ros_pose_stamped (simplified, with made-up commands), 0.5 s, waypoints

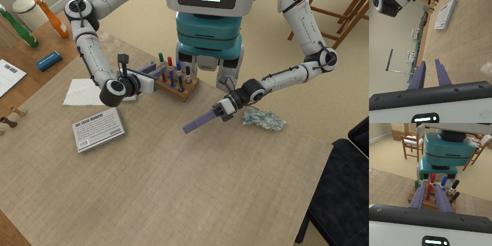R 346 -145 1019, -84 17 -51, 20 98 0, 29. L 556 18 978, 61 -75 -24, -49 -12 -87, 29. Camera 815 112 1598, -41 -16 -90, -23 97 -7
right_pose: {position: {x: 0.3462, y: -0.1450, z: 1.0193}, orientation: {x: -0.086, y: -0.864, z: -0.048, w: 0.493}}
right_gripper: {position: 0.0295}
left_pose: {position: {x: 0.5560, y: 0.0181, z: 0.9783}, orientation: {x: -0.429, y: 0.661, z: -0.612, w: 0.066}}
left_gripper: {position: 0.0292}

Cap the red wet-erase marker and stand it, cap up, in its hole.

right_pose: {position: {x: 0.3542, y: -0.1476, z: 1.0859}, orientation: {x: -0.086, y: -0.864, z: -0.047, w: 0.493}}
left_pose: {position: {x: 0.5559, y: 0.0182, z: 0.9783}, orientation: {x: -0.429, y: 0.661, z: -0.612, w: 0.066}}
